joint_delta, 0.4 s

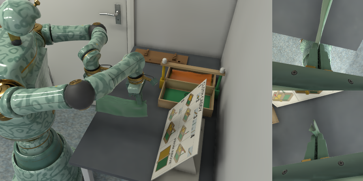R joints 121 21 -112 83 -104 92 -129, 581 -118 211, 13 -5 -99, -35 -94 0, 3. L joints 100 5 -80 105 130 -122 121, 393 -49 210, 7 -3 -100, -35 -94 0, 3. Torso joints 268. Base. Camera 495 -897 971, 7 75 -66, 100 -9 0

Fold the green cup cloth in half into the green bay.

R499499500498500500499503 L499501500500500500499502 B530516508
